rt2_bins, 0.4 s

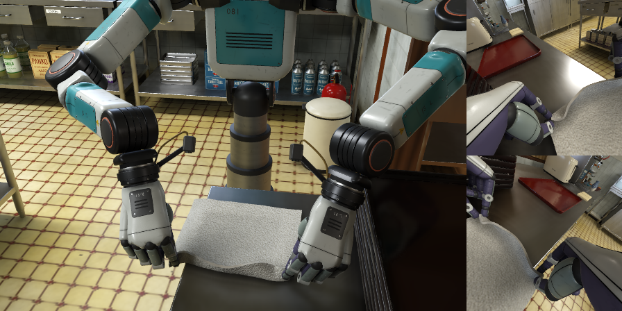R 625 -64 820, -15 16 -98, 96 25 -11, 0, tips 17 38 123, 22 55 121, 6 36 87, -9 31 78, -18 32 70. L 624 134 820, -14 -35 -93, -99 7 13, 0, tips 16 -39 122, 21 -56 121, 6 -34 79, -9 -30 71, -17 -31 63. Camera 1120 111 1321, -85 -12 -51, -14 99 0

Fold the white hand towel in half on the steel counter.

0 111 132 152 129 99 127 255 128 128 128 128 128 128 128 128 128 128 128 128 128 128 128 110 133 152 137 98 122 254 128 128 128 128 128 128 128 128 128 128 128 128 128 128 128
